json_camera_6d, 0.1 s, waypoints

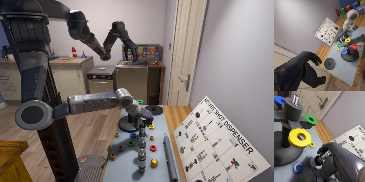R 29 188 725, 0 91 42, 84 -23 50, 48, tips 15 16 124, 24 78 125, 7 78 125, -10 40 66, -22 39 60. L -41 -215 933, 0 91 41, -80 -24 54, 44, tips 15 -17 124, 24 -76 125, 6 -76 125, -10 -40 66, -22 -39 59. Base. Camera 565, 0 -91 -42
{"right": {"position": [0.029, 0.188, 0.725], "rotation": [-0.548, -0.349, 0.761, 0.837, -0.228, 0.498], "gripper": 0.048, "thumb": [0.015, 0.016, 0.124], "index": [0.024, 0.078, 0.125], "middle": [0.007, 0.078, 0.125], "ring": [-0.010, 0.040, 0.066], "little": [-0.022, 0.039, 0.060]}, "left": {"position": [-0.041, -0.215, 0.933], "rotation": [-0.594, 0.336, -0.731, -0.805, -0.242, 0.542], "gripper": 0.044, "thumb": [0.015, -0.017, 0.124], "index": [0.024, -0.076, 0.125], "middle": [0.006, -0.076, 0.125], "ring": [-0.010, -0.040, 0.066], "little": [-0.022, -0.039, 0.059]}, "base": [0.000, 0.000, 0.000]}

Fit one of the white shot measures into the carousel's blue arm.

{"right": {"position": [0.029, 0.188, 0.725], "rotation": [-0.554, -0.348, 0.756, 0.832, -0.232, 0.504], "gripper": 0.047, "thumb": [0.015, 0.015, 0.124], "index": [0.024, 0.077, 0.125], "middle": [0.007, 0.078, 0.125], "ring": [-0.010, 0.040, 0.066], "little": [-0.021, 0.039, 0.060]}, "left": {"position": [-0.041, -0.214, 0.932], "rotation": [-0.601, 0.329, -0.729, -0.800, -0.245, 0.548], "gripper": 0.044, "thumb": [0.015, -0.017, 0.124], "index": [0.024, -0.076, 0.125], "middle": [0.006, -0.076, 0.125], "ring": [-0.010, -0.040, 0.066], "little": [-0.021, -0.039, 0.058]}, "base": [0.000, 0.000, 0.000]}
